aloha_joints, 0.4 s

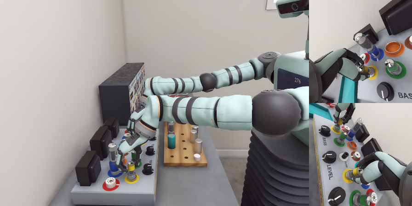R joints 82 15 -40 45 76 -73 22, 686 8 105, -2 3 -100, 82 57 0, 27, tips 13 18 105, 18 58 106, 3 57 105. L joints 92 46 -84 67 84 -81 104, 688 218 106, 0 -3 -100, -87 -50 2, 26, tips 13 -18 105, 18 -57 105, 3 -57 105. Torso joints 223. Base. Camera 579 711 494, 5 -94 -35, -100 -4 -3
[1.605, 0.797, -1.474, 1.177, 1.461, -1.409, 1.813, 0.33, 0.013, -0.018, 0.105, 0.018, -0.057, 0.105, 0.003, -0.057, 0.105, 1.425, 0.270, -0.705, 0.789, 1.325, -1.266, 0.387, 0.34, 0.013, 0.018, 0.105, 0.018, 0.058, 0.106, 0.003, 0.057, 0.105, 0.223, 0.000, 0.000, 0.000]

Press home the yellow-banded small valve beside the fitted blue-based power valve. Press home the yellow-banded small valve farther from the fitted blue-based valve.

[1.608, 0.799, -1.473, 1.178, 1.464, -1.413, 1.812, 0.38, 0.013, -0.017, 0.105, 0.017, -0.060, 0.105, 0.003, -0.061, 0.105, 1.430, 0.270, -0.703, 0.788, 1.328, -1.271, 0.388, 0.37, 0.013, 0.017, 0.105, 0.018, 0.060, 0.105, 0.003, 0.061, 0.105, 0.223, 0.000, 0.000, 0.000]
